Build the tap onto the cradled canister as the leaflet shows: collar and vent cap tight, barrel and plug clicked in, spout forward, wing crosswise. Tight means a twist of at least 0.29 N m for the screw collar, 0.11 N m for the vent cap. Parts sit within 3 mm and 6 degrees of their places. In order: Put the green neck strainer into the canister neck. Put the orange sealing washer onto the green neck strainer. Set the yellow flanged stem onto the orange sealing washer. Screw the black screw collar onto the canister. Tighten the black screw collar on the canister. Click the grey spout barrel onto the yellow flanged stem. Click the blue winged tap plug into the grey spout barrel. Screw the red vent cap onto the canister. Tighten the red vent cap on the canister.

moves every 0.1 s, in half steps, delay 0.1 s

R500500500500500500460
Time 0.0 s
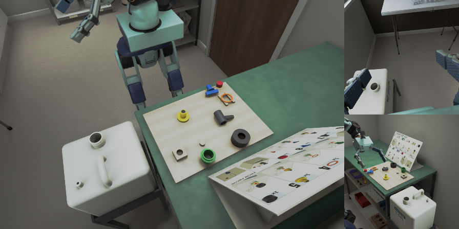C554 R421564377423553464450487586138e443484472

R513506491501496498460
R532516475501492498460
R551526458504486497460
R568534444504480495460
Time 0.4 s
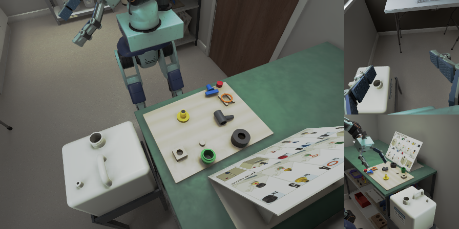C554 R426566373425554461447486584114e445483469

R577538439504478495460
R579538440504478495470
R582540439503476493500
R578540442503476493500
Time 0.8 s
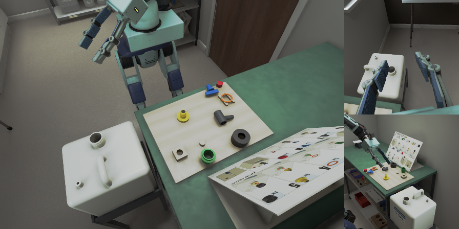C554 R442574360434558452434485574062e457480457

R579540444505474494500
R582542443505474494500
R583544446504472491500
R584546449504472491500
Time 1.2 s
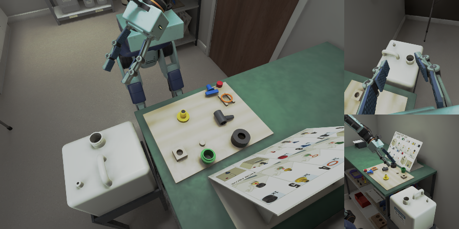C554 R460584347446563444421486560062e470480447

R584546453504472491500
R585550456506470492500
R584550458505470494500
R585550460505470494500
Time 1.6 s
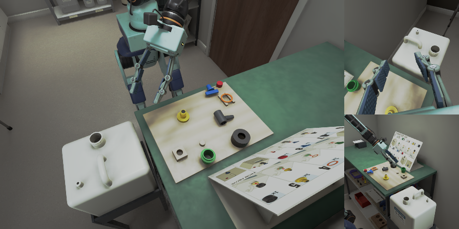C554 R478594337462568437410488542062e481483438

R588548459504468491500
R586548459504468491500e545524466
R581548459506470492500e547528465
R585548456506470492500e544530459
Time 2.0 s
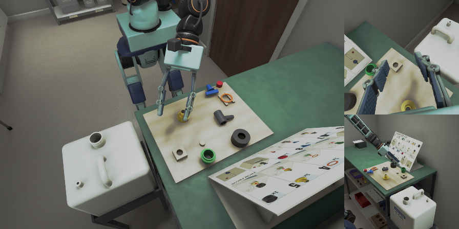C554 R496606327480572433402492520062e491488430

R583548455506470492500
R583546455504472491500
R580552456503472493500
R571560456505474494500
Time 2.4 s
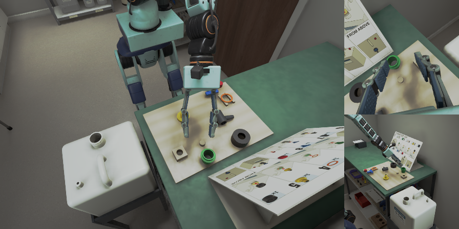C554 R515617318498575434400497499062e500496420

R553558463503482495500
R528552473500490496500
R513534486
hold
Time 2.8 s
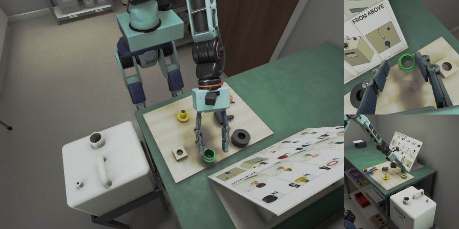C554 R524630311507577436401499488062e500505405

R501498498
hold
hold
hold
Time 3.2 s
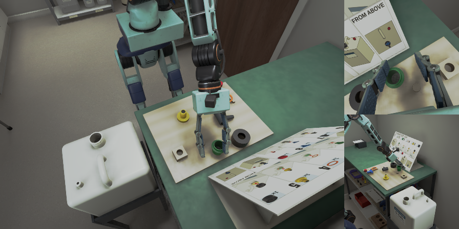C554 R524630310508576436401500488062e498506403

R500500500
R501496503500498500500
R508478511500490500500
R516458523500482500500
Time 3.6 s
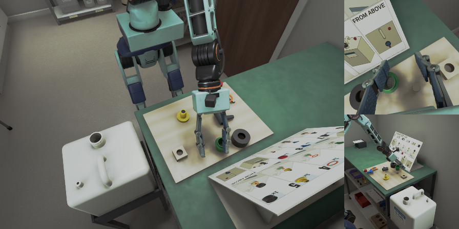C554 R525629311509576436401500486062e498506403

R520448532500474500500
R525458536502468501500
R526488534502468501500
R527518528500470500500
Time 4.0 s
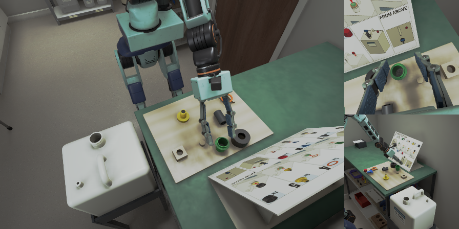C554 R530620318522577440406500466062e489498408

R519538511501482498500
R512540497501492498500e471530453
R506526496e481522469
R501508498e492508489
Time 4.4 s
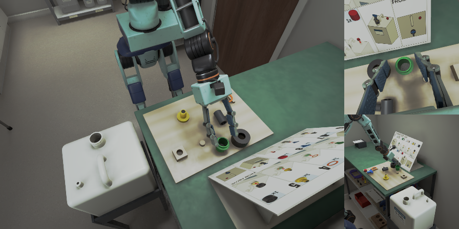C554 R533628320529577443411500455062e480502400

R499500502e496502498
Re498500499
hold
R500504500
R502518496
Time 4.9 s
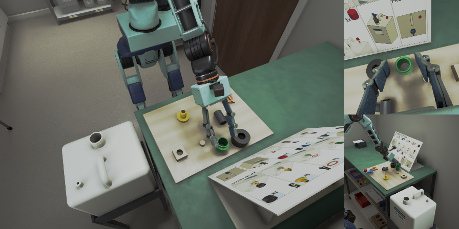C554 R533628320529577443411500455062e479503398

R503526495
R502518496
hold
hold
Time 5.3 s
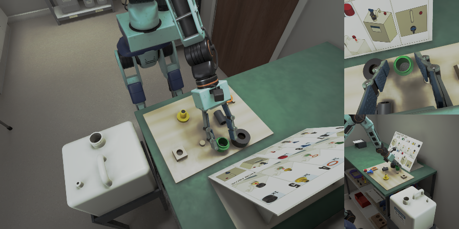C554 R534632319529577443411500455062e479506395

R500500500500500500460
R500500500500500500460
R500500500500500500460
R500500500500500500460
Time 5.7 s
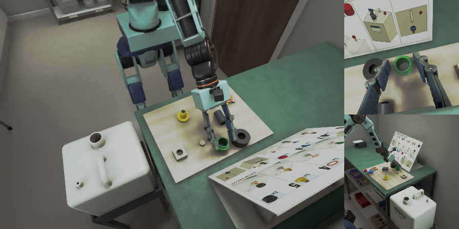C554 R534632319529577443411500455050e479506395

R500500500500500500463
hold
hold
hold
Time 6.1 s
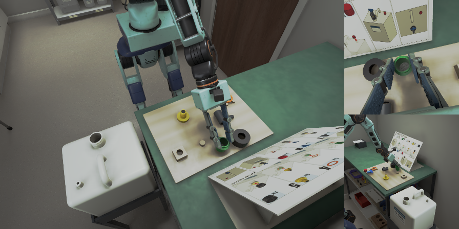C554 R534632319529577443411500455035e479506395

hold
hold
hold
hold
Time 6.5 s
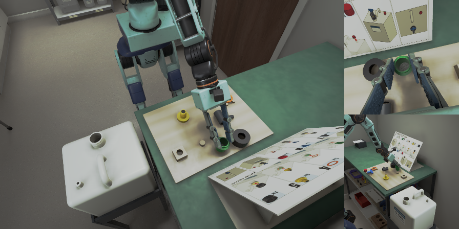C554 R534632319529577443411500455035e479506395

R498474499
R491446500500502500500
R462436502500512500500
R430442503500520500500
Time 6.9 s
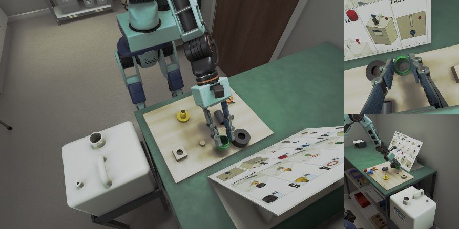C554 R533626319529577443411500455035e479502399

R411456502500526500500
R400468502500530500500
R396474500500532500500
R394478501502532501500
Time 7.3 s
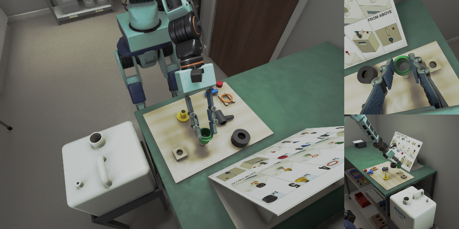C554 R515615320518576438404501473035e476493411

R393484503501532503500
R393486503499532502500e504488529
R393492503500532500500
R391498502502532501500
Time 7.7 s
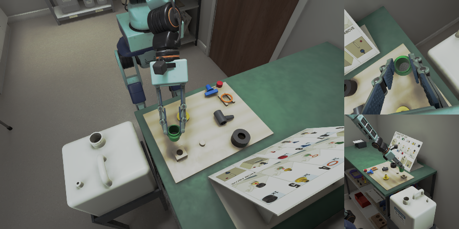C554 R491611321503576436400501497035e475489419

R391504502501532503500
R393506503499532502500
R391508502500534500500
R391510502500532500500
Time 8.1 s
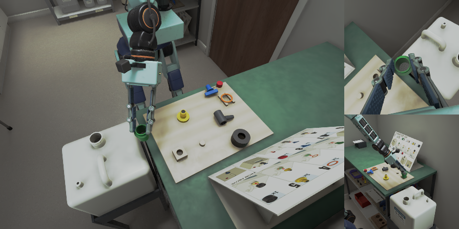C554 R467611321487577437402501521035e473488420

R393512503499532502500
R395512503501532503500
R395512503502532501500
R395516503500532500500
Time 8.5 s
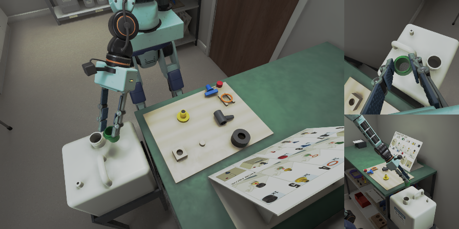C554 R443613322472577442410500544035e471490416

R397524503500530500500
R408534503500526500500
R442544501499518502500
R475548502499508502500
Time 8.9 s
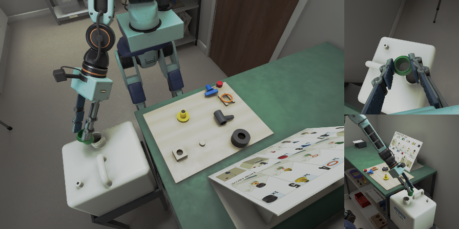C554 R421618323461577450422501563035e468495407

R496532500
hold
hold
hold
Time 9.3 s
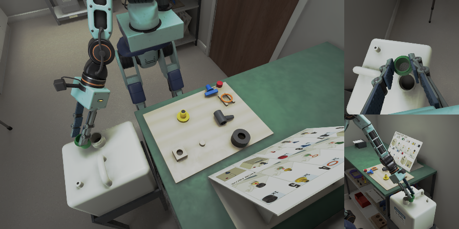C554 R418625323458577452425500566035e464498402

R514496513
R527494526
R530492530
R527494524
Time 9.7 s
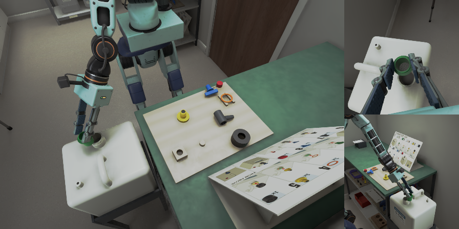C554 R421624326458577451425500566035e465496404

R516502514
R506510505
R500512500
R498510499
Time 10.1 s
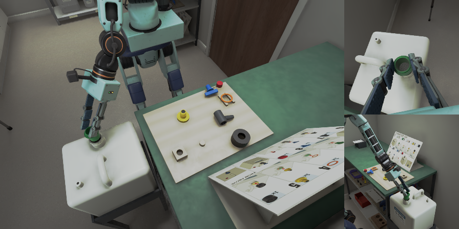C554 R425625330458577451425500566035e466495406

R500510500
R500516500
R500522500
R500526500
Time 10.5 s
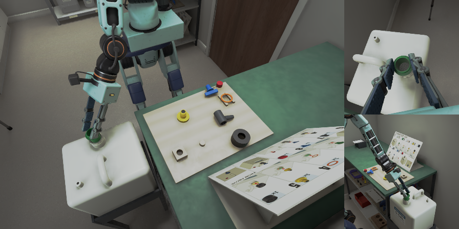C554 R425627329458577452425500566035e465497404

R500524500
R500520500
R500514500
R500510500501500498500
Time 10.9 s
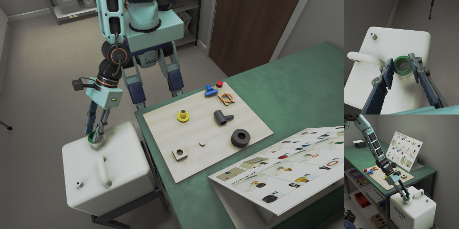C554 R425633329458577451425500566035e463500400

hold
hold
R502502501500500500518
hold
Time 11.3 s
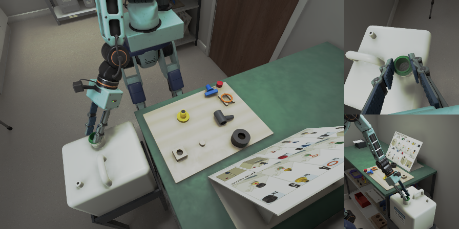C554 R425634329459577452425501566035e463500399

R500500500
hold
hold
hold
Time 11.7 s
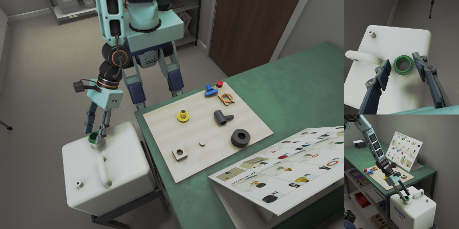C554 R425634330459577452425501566054e463500399

R509474504
R524452509500496500512
R560460508500486500500
R590482502502476501500
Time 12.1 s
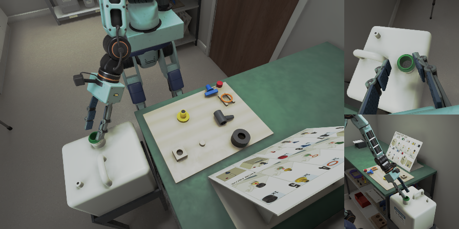C554 R429627331460577450423501564055e465497404

R606494499502472501500e533490520
R610500501502470501500
R609500503502470501500
R608500506501470498500
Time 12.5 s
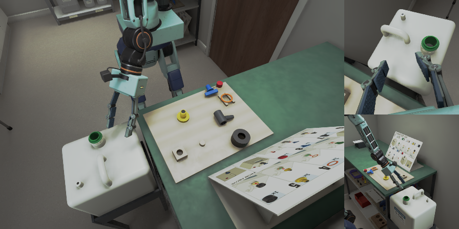C554 R452626331471577444411499546066e471494409

R609500512501470498500
R609500518503472499500
R608500524503472499500
R608500529501472498500
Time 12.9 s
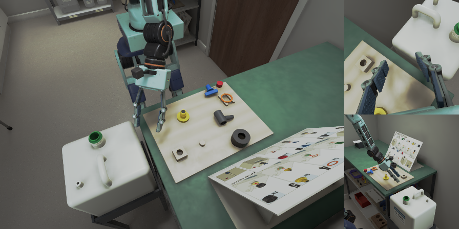C554 R476626334484578440403499525066e476493412

R604500533500472500500
R603500540500472500500
R601500543503472499500
R600500547503472499500
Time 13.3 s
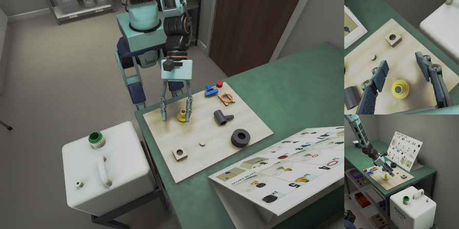C554 R499626341496578438400499504066e481492415

R596500550501472498500
R594500555501470498500
R591500560503470499500
R589498564503470499500
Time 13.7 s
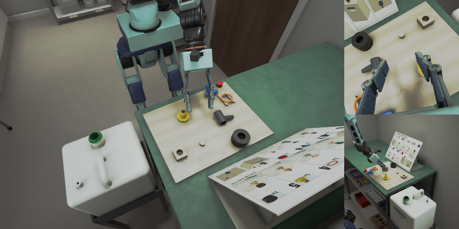C554 R520626353510579440402499482066e485491419

R586500571503468499500
R581502573502468501500
R578510570500470500500
R575522562501472498500
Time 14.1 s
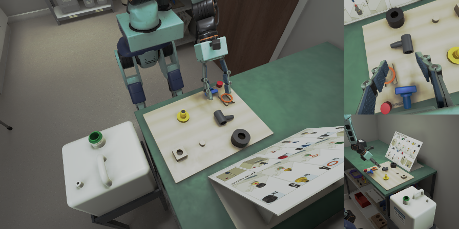C554 R538626368523580444408499460066e489490423

R553538538503480499500
R529546514503490499500
R513532501
hold
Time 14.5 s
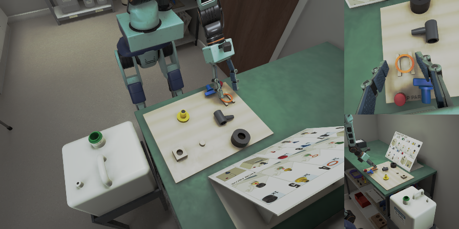C554 R548634375530580448414500449066e496495417

hold
hold
R497514492e510510489
R497524488
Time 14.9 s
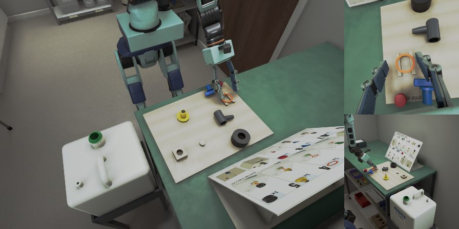C554 R548635375531580448414500449066e497497416

R498518490
hold
R500500500
hold
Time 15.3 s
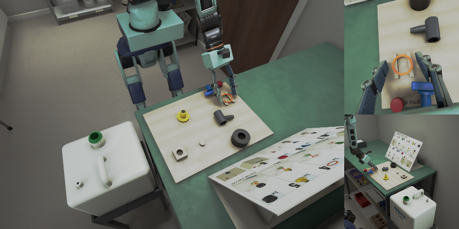C554 R548638373531580449414500449066e498499412

R500500500500500500477
hold
R500500500
hold
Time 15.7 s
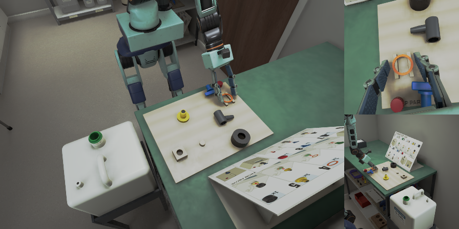C554 R548638373531580449414500449053e498499412

hold
hold
R500500500500500500493
R500500500500500500504
hold
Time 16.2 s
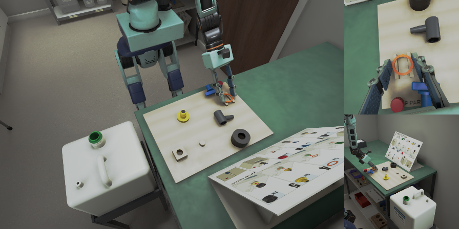C554 R548638373531580448414500449047e498499412

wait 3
R498472499
R492446494500502500500
R467444471500508500500
R441458446500514500500
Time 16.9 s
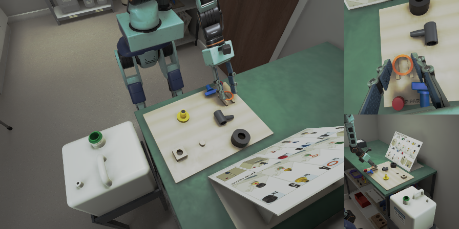C554 R547632373530580448414500450047e495495417

R425474429500518500500
R418486426500520500500
R415490427499522502500
R412492432499520502500
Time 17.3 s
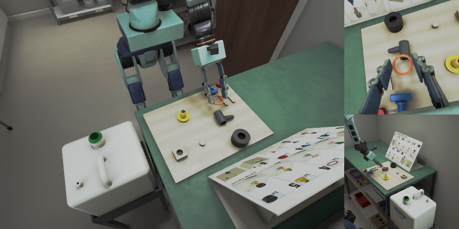C554 R532626359524580445408501461047e485490420

R408492437500520500500
R406494442500520500500
R402494445499520502500
R401496451499520502500
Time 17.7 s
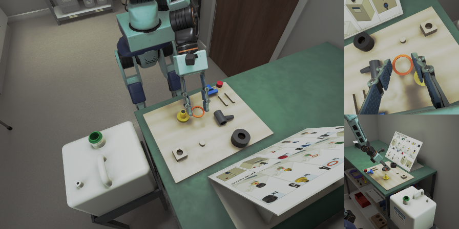C554 R512624345515580442403500475047e478490418

R401496458500518500500
R396498462500518500500
R394498466499518502500e443504489
R395498470499518502500e436504490
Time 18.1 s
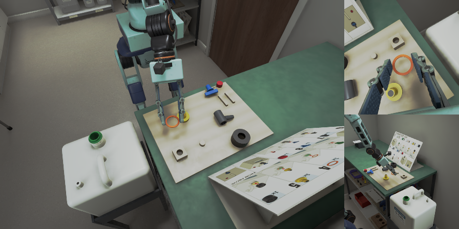C554 R490623336507581441401500489047e469490416

R392500476500518500500e443504495
R391500478498520499500e444506496
R390502484500520500500e448506498
R390502490500520500500e448506502
